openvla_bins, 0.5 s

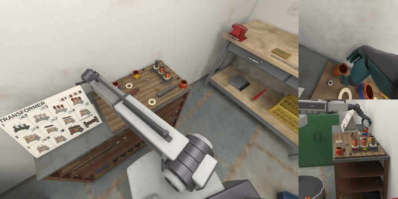R -412 -106 971, 0 57 82, -37 -77 53, 54, tips 15 13 122, 21 81 123, 4 82 123, -12 82 120, -28 83 106. Base. Camera 837, 0 -57 -82

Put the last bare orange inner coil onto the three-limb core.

126 140 146 128 128 128 148 128 128 128 128 128 128 128 128 128 128 128 128 128 128 128 128 128 128
